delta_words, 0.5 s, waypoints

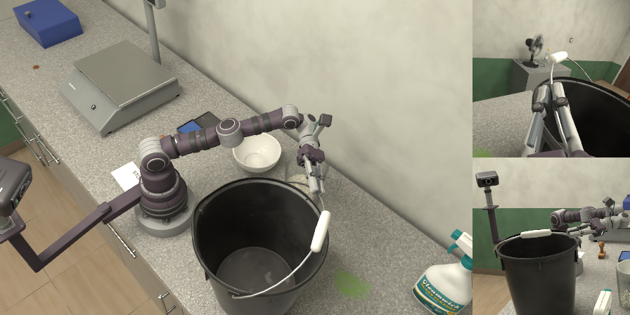R 172 670 505, 0 -1 -100, -86 -51 0, 4. Camera 1891, 1 75 66, 100 -1 0

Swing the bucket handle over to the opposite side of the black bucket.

R left 18 up 20 away 6 tipaway 13 cw 3 tipright 20 close 3
